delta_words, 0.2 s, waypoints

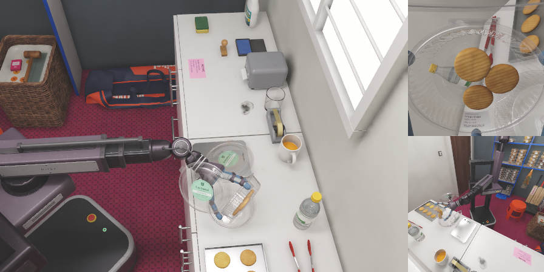R 154 1176 586, 78 28 -55, -23 96 16, 142, tips 0 -91 139, 81 46 139, -80 47 139. Camera 1337, 3 82 57, 100 -3 0

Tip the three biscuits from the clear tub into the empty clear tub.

R down 28t499510504i486492507m519489508
